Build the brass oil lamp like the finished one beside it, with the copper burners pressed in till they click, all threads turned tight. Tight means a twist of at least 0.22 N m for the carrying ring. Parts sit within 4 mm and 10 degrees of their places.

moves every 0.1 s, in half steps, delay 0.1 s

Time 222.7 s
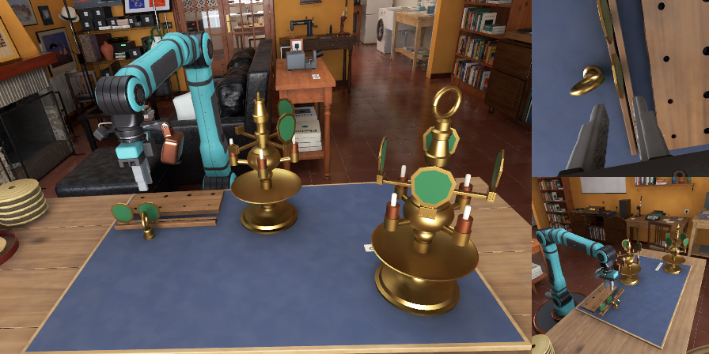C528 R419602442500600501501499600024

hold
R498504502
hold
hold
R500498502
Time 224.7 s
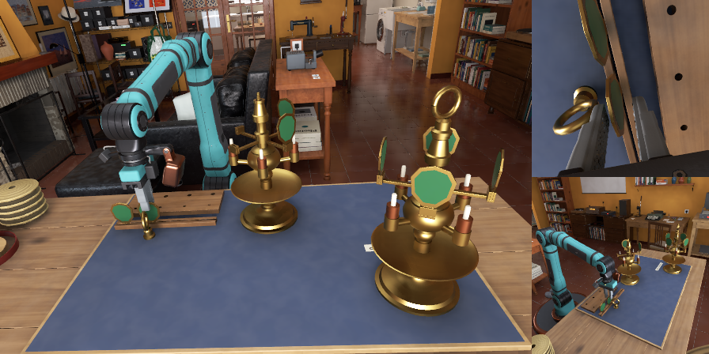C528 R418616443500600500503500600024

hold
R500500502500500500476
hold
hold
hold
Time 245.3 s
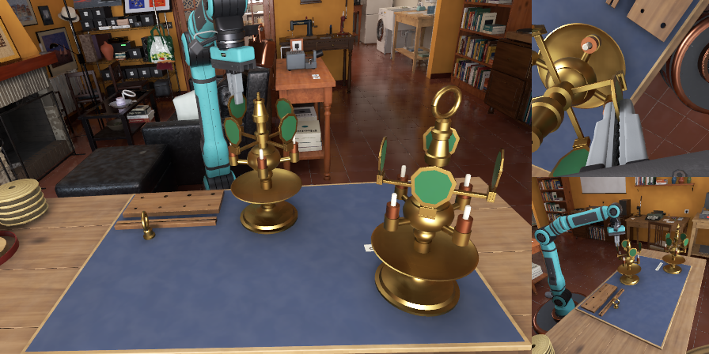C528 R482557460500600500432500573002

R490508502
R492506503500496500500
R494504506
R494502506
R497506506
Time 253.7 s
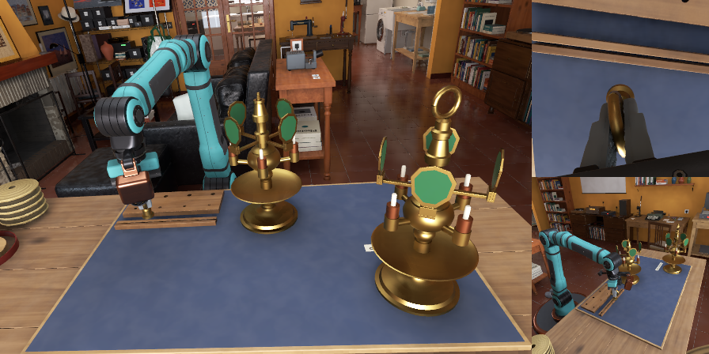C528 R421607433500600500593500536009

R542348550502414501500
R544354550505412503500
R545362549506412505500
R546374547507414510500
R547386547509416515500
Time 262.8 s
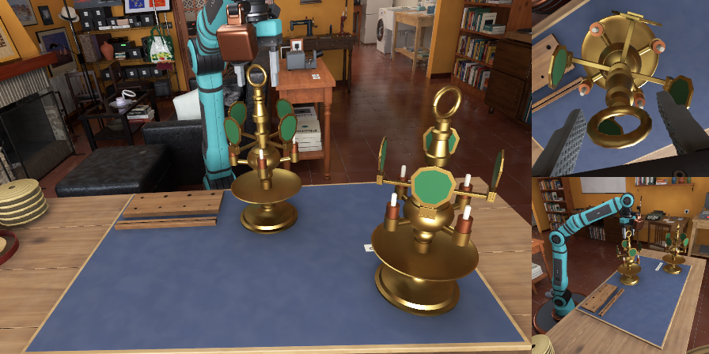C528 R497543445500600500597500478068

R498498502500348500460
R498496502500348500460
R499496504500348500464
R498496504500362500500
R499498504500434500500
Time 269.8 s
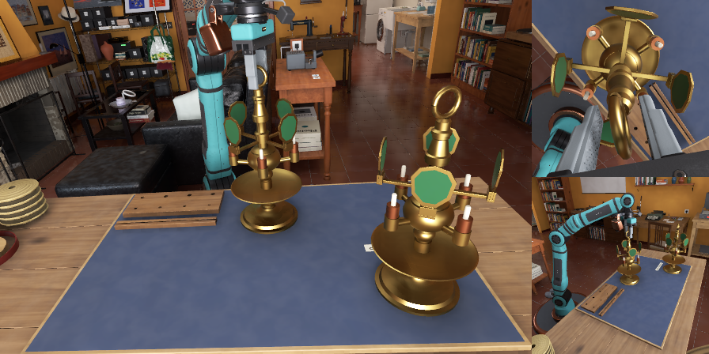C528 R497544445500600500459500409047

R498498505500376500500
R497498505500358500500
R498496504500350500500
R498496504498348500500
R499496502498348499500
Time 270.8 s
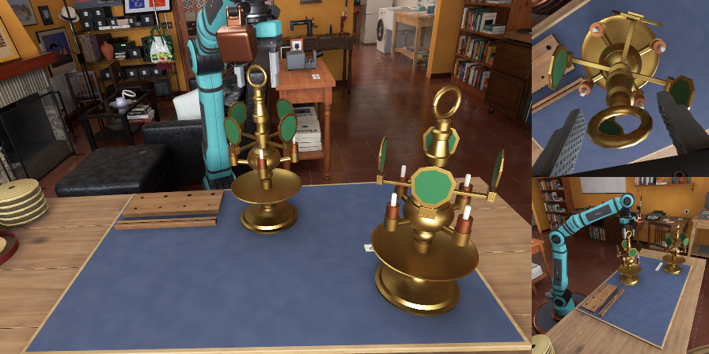C528 R496544445500600500597500478068

R498496502500348500460
R498496502500348500460
R499498502500348500466
R498498504500362500500
R499498504500434500500
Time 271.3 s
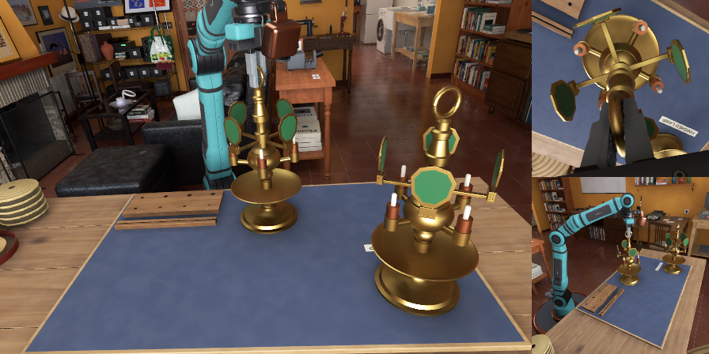C528 R496544445500600500573500568009

R498498504500520500500
R499498503500594500500
R500498503500632500500
R498498504500646500500
R499498504500652500500
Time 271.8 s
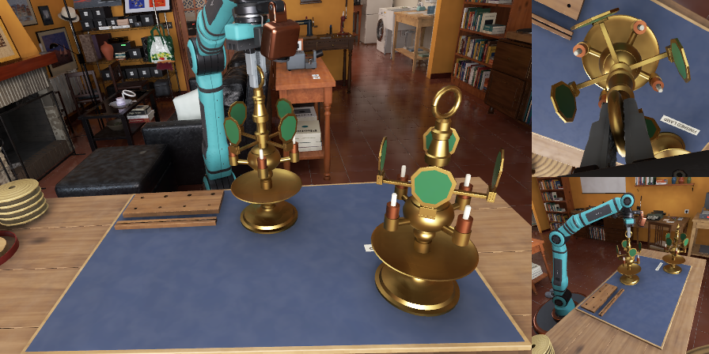C528 R496544445500600500586500552009

R500498504500654500500
R499498504500654500500
R500498504500654500500
R501498504500654500500
R499498504498654501500
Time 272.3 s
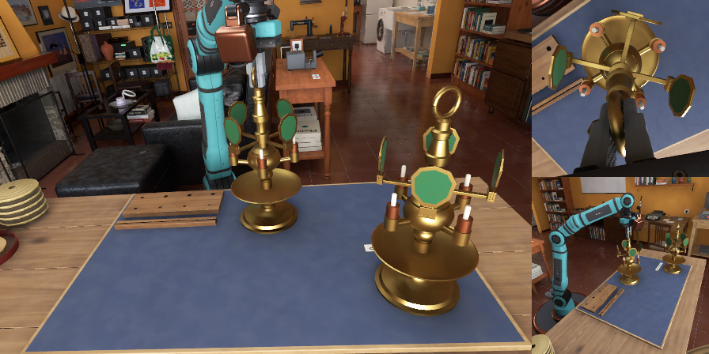C528 R496544445500600500591500458009

R500498504498654501500
R500498503500654500500
R500498503500654500500
R501498503500654500500
R501498502500648500500
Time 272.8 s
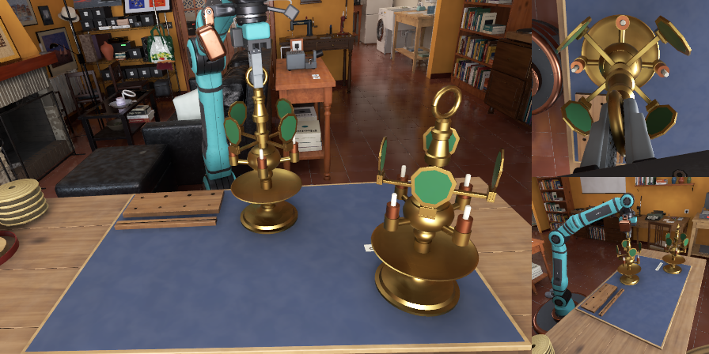C528 R496544445500600500516500401009

R500498502500610500500
R500498502500568500500
hold
hold
hold
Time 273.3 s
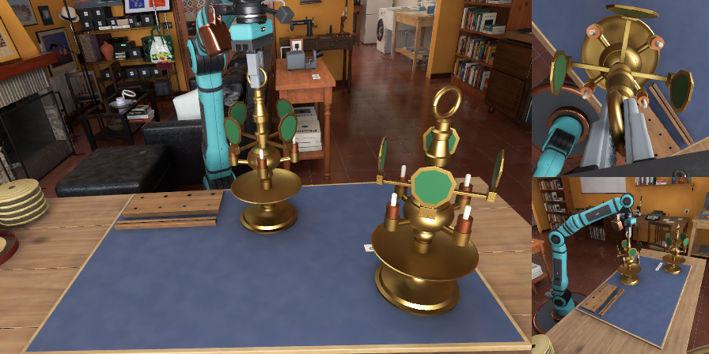C528 R496544445500600500459500409009

hold
R501498502500502500540
R501498502500496500540
R501498502500458500540
R498496505500414500534
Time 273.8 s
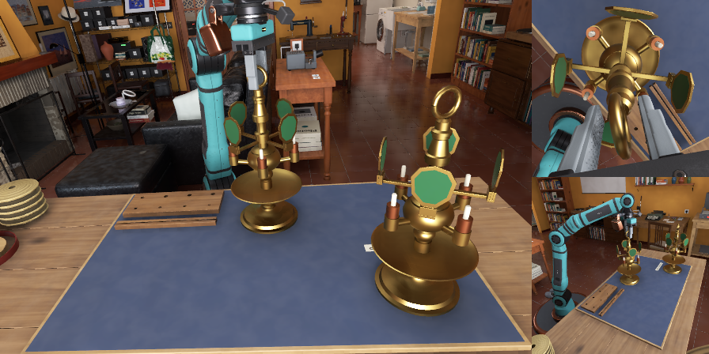C528 R497544445500600500458500409034

R498496505500376500500
R497496505500358500500
R498498502500350500500
R498498502498348500500
R499498504498348499500
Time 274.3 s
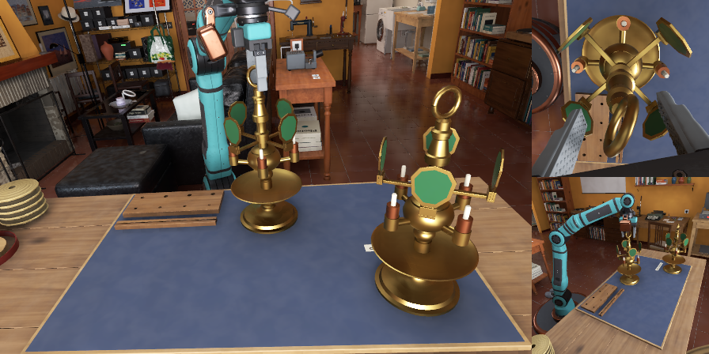C528 R496544445500600501536501407068

R498496504498348499500
R499496504500348500500
R497496503500348500500
R498498504500348500500
R497498503500348500460
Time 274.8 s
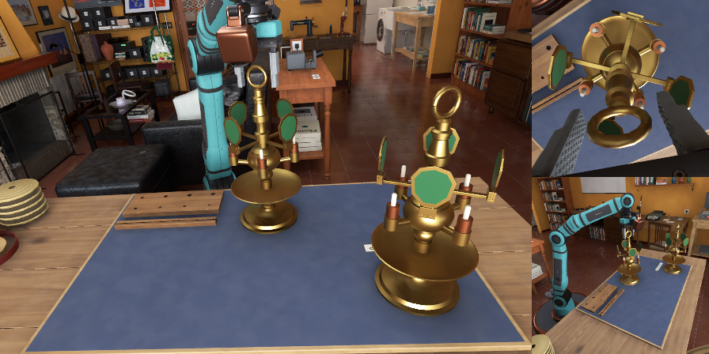C528 R497544445500600500595500468068

R499498504500348500460
R498498502500348500460
R499498502500348500460
R499496502500362500500
R499496504500434500500
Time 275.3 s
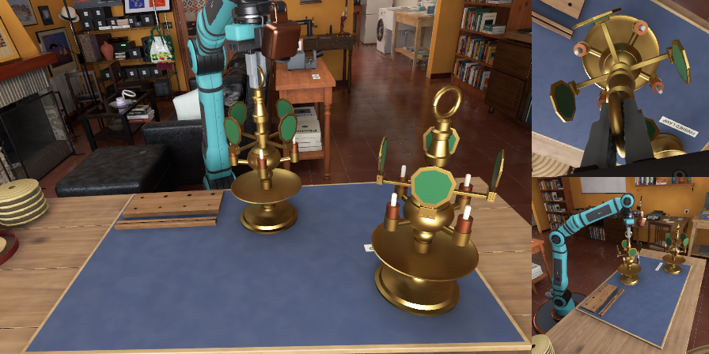C528 R496544445500600500573500568009

R498496504500520500500
R499496503500594500500
R500496503500632500500
R499498504500646500500
R499498504500650500500
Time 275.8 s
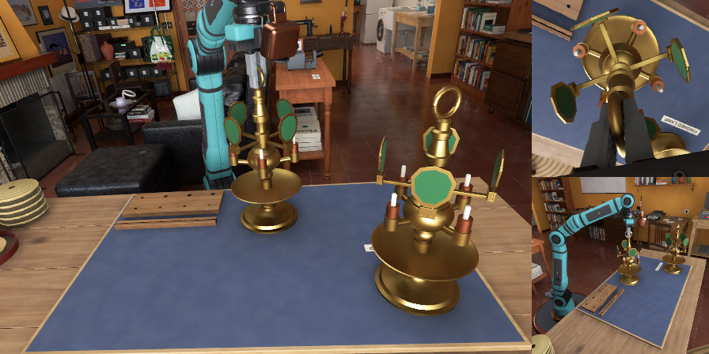C528 R496544445500600501586500551009

R498496504498652499500
R499496504498652500500
R500496504498654500500
R501496504498654500500
R499496504498654501500
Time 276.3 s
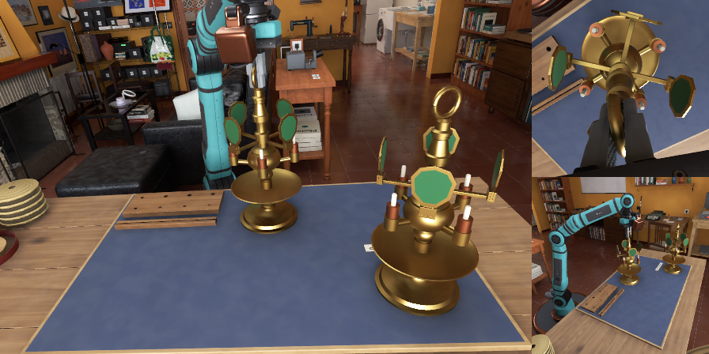C528 R496544445500600500591500458009

R499496503498652501500
R500496503499652501500
R500496503499652502500
R501496503499654502500
R501496502500646502500
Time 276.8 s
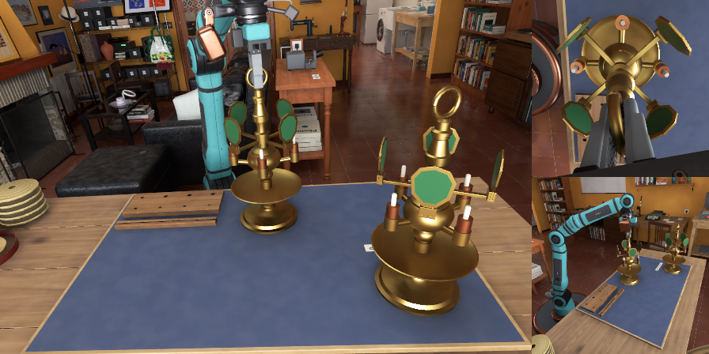C528 R496544445501600500515500401009

R500496502500610502500
hold
R501496502500530500500
hold
hold
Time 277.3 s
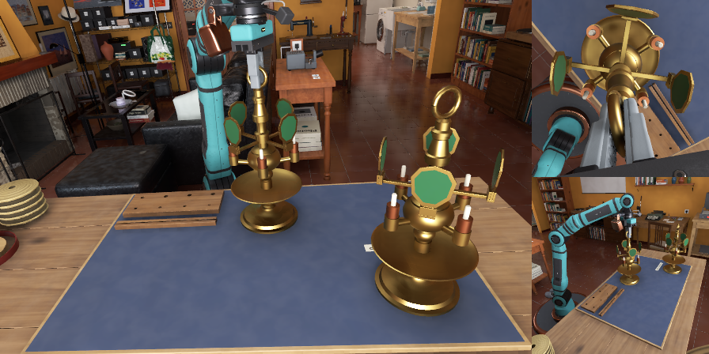C528 R496544445501600500459500409009

hold
hold
R501496502500502500540
R501496502500494500540
R499496503500458500540
R497498503500412500532
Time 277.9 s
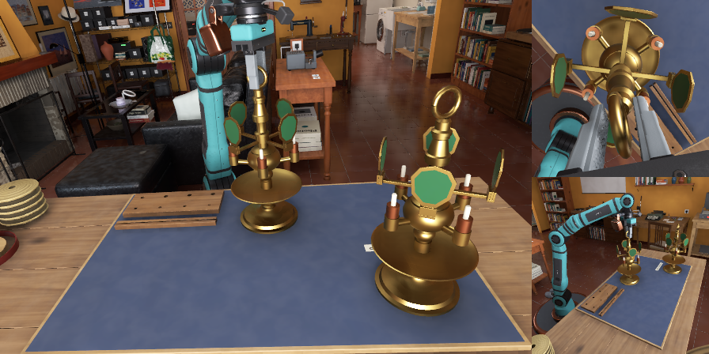C528 R497544445500600500458500409036

R495498504500376500500
R497498505500356500500
R498498504500350500500
R500496504498348500500
R499496504498348499500
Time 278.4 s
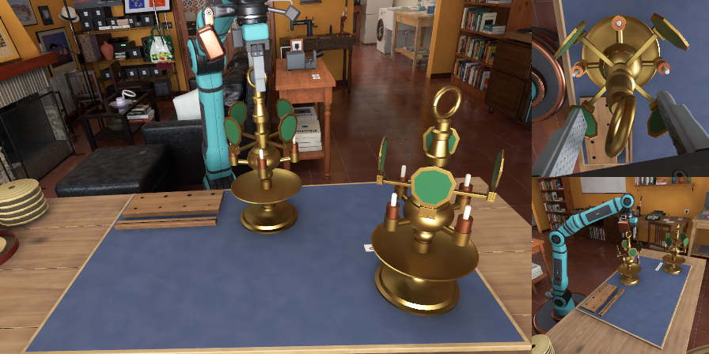C528 R496544445500600501526500404068

R498496504498348499500
R498498503500348500500
R497498503500348500500
R499498503500348500500
R499496503500348500460
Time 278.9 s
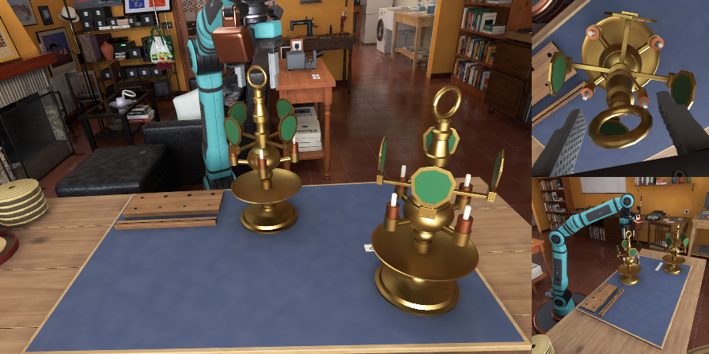C528 R496544445500600500595500468068

R498496502500348500460
R498496502500348500460
R499498504500348500466
R498498504500362500500
R499498504500434500500
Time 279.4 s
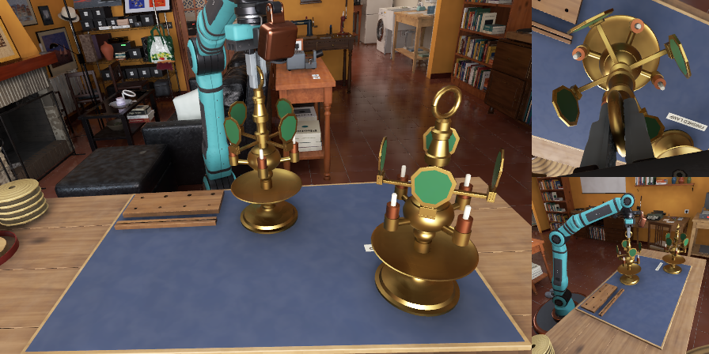C528 R496544445500600500585500553009

R498498504500520500500
R499498503499594498500
R500498503499632498500
R498498504499648499500
R499498504498652499500
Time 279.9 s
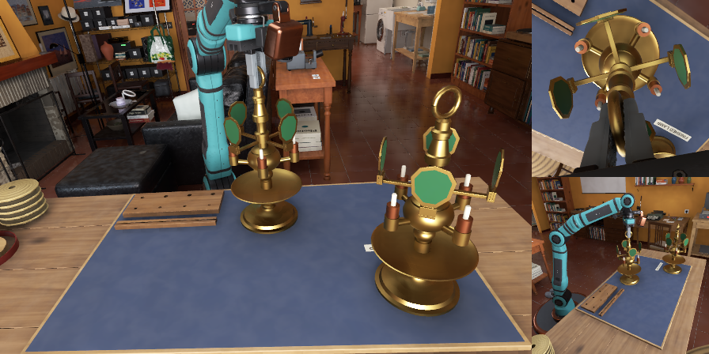C528 R496544445500600501580500560009

R498498504498654499500
R499498504498654499500
R500498504498654500500
R501498504498656500500
R499498504498656501500
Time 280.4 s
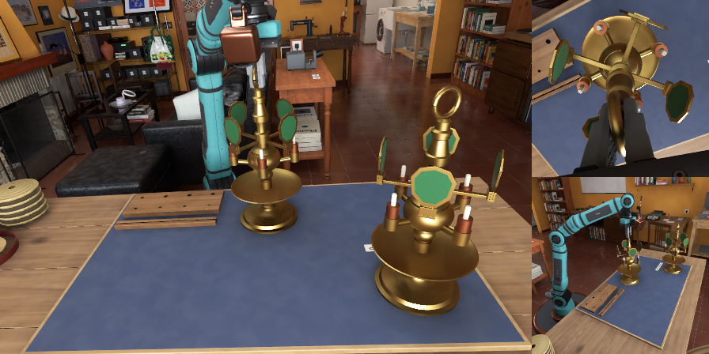C528 R496544445500600501595500468009

R499498503498656501500
R500498503499654501500
R500498503499654502500
R501498503499654502500
R501498502499648502500
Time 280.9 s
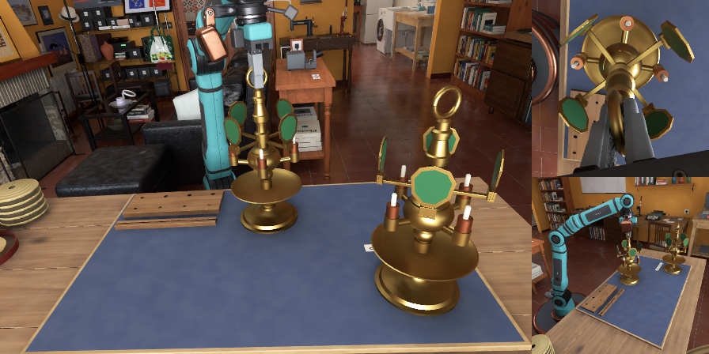C528 R496544445501600500525500403009

R500498502500612502500
hold
hold
hold
hold
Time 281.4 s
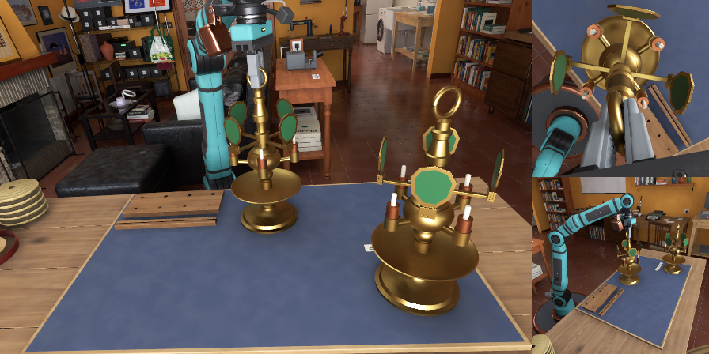C528 R496544445501600500460500408009

hold
R501498502501504502540
R501498502501498502540
R499498503501460502540
R497498503500414500532
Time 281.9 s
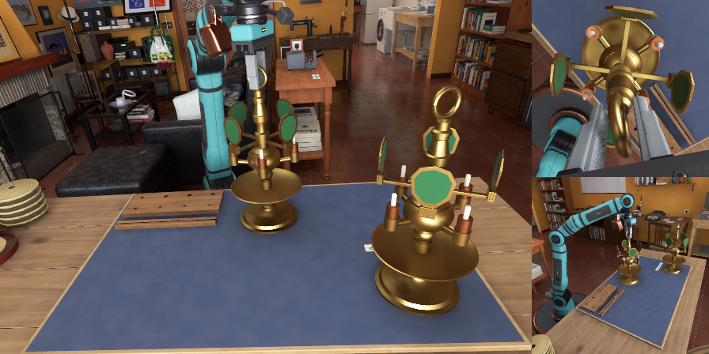C528 R497544445500600500459500409036

R496496506500376500500
R497496505500358500500
R498496504500350500500
R500498504500348500500
R499498502498348499500
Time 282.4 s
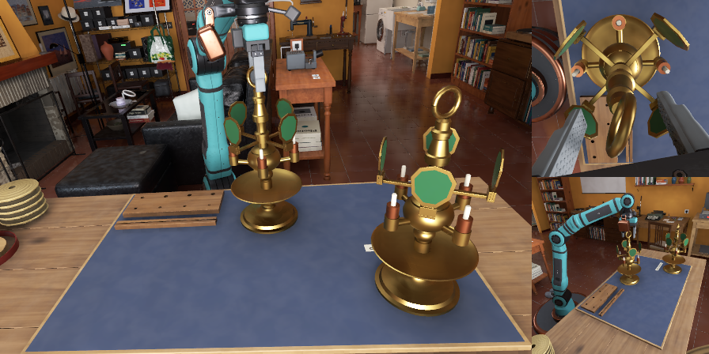C528 R496544445500600500526500403068

R498498504498348499500
R498496503498348499500
R498496504500348500500
R498498504500348500500
R499498503500348500460
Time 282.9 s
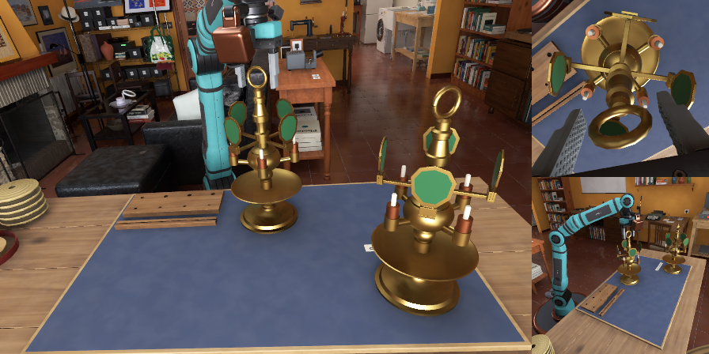C528 R496544445500600500595500468068

R498498502500348500460
R498496502500348500460
R499496502500348500465
R498498504500362500500
R499498504500434500500
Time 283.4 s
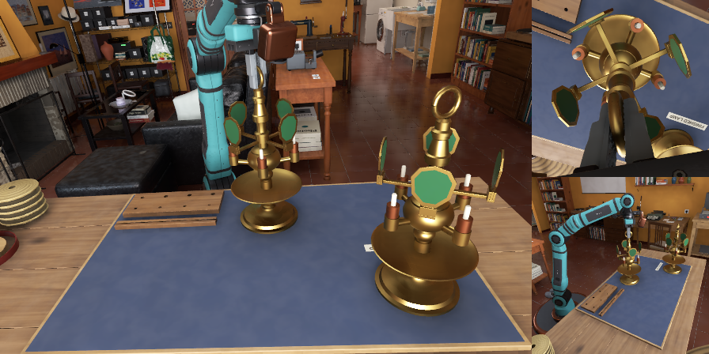C528 R496544445500600500579500561009

R498498504500520500500
R498498504500594500500
R498498504500632500500
R498498504500646500500
R499498504500652500500
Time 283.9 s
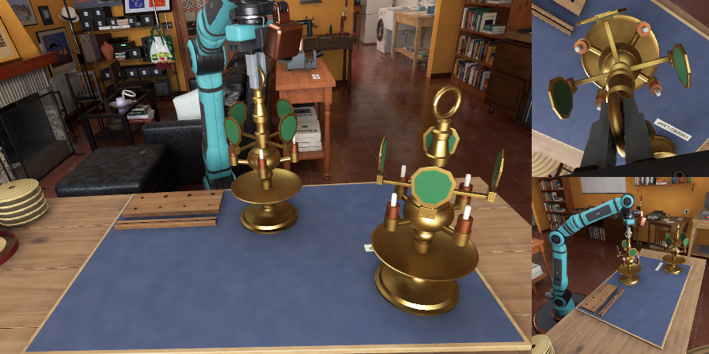C528 R496544445500600500581500559009

R498498504500654500500
R499498504500654500500
R500498504500654500500
R501498504500654500500
R499498504500654500500
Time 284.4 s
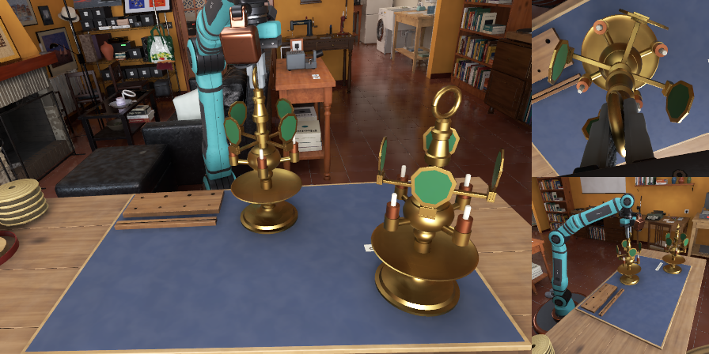C528 R496544445500600500594500467009

R500498504500654500500
R500498503500654500500
R500498503500654500500
R501498503500654500500
R501498502500648500500
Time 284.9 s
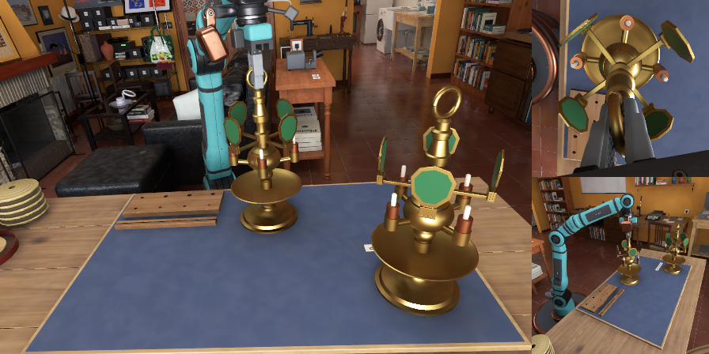C528 R496544445500600500525500403009

R500498502500612500500
hold
hold
hold
hold
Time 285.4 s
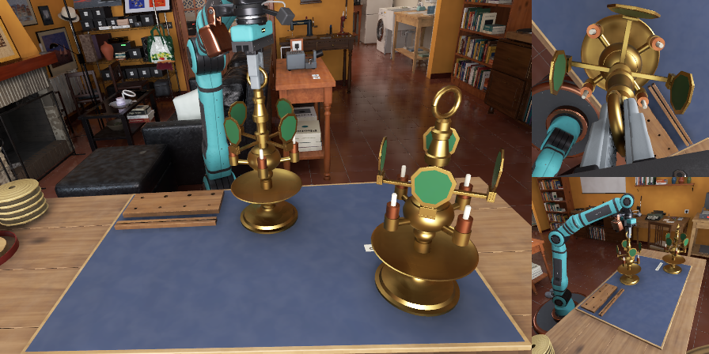C528 R496544445500600500460500408009

hold
R501498502500504500540
R501498502500496500540
R501498502500460500540
R497496503500414500532
